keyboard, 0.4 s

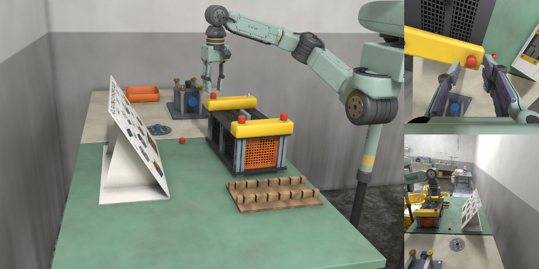R 49 325 1361, -1 100 0, -86 0 -51, 41. Base. Camera 549, 1 35 94, 100 -2 0

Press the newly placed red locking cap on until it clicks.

> f9
